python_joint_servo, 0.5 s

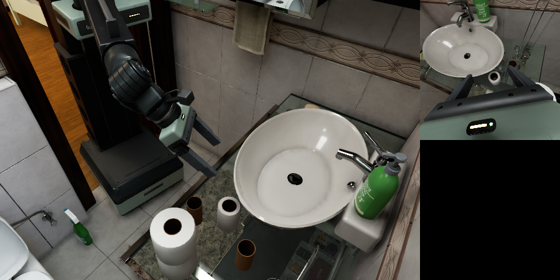R joints 16 313 36 -71 -66, 970 -113 305, 46 45 -76, 70 -72 0, 94. Torso joints 784. Camera 1325 -420 809, -55 46 -69, 64 77 1
arm.servo_j([0.278, 0.313, 0.636, -1.244, -1.158])
arm.gripper.move(0.094)
torso.move(0.784)

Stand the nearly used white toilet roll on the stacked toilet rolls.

arm.servo_j([0.282, 0.311, 0.653, -1.241, -1.166])
torso.move(0.726)
